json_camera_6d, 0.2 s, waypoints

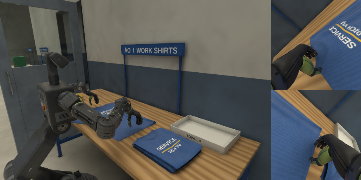R -11 250 1200, 2 97 26, 77 -18 62, 48, tips 15 15 124, 21 79 125, 4 78 125, -12 79 121, -28 81 109. L -416 137 1656, 2 97 26, -76 18 -62, 49, tips 15 -15 124, 21 -79 125, 4 -78 126, -12 -79 122, -27 -81 109. Base. Camera 619, -3 -96 -26
{"right": {"position": [-0.011, 0.250, 1.200], "rotation": [-0.641, -0.187, 0.745, 0.768, -0.178, 0.616], "gripper": 0.048, "thumb": [0.015, 0.015, 0.124], "index": [0.021, 0.079, 0.125], "middle": [0.004, 0.078, 0.125], "ring": [-0.012, 0.079, 0.121], "little": [-0.028, 0.081, 0.109]}, "left": {"position": [-0.416, 0.137, 1.656], "rotation": [0.647, 0.182, -0.741, -0.762, 0.181, -0.621], "gripper": 0.049, "thumb": [0.015, -0.015, 0.124], "index": [0.021, -0.079, 0.125], "middle": [0.004, -0.078, 0.126], "ring": [-0.012, -0.079, 0.122], "little": [-0.027, -0.081, 0.109]}, "base": [0.000, 0.000, 0.000]}

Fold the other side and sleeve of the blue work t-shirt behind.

{"right": {"position": [-0.035, 0.266, 1.183], "rotation": [-0.641, -0.187, 0.744, 0.767, -0.195, 0.611], "gripper": 0.048, "thumb": [0.015, 0.015, 0.124], "index": [0.021, 0.079, 0.125], "middle": [0.004, 0.078, 0.125], "ring": [-0.012, 0.079, 0.121], "little": [-0.028, 0.080, 0.109]}, "left": {"position": [-0.442, 0.153, 1.638], "rotation": [0.647, 0.183, -0.740, -0.762, 0.192, -0.619], "gripper": 0.049, "thumb": [0.015, -0.014, 0.124], "index": [0.021, -0.079, 0.125], "middle": [0.004, -0.079, 0.126], "ring": [-0.013, -0.079, 0.122], "little": [-0.028, -0.080, 0.109]}, "base": [0.000, 0.000, 0.000]}
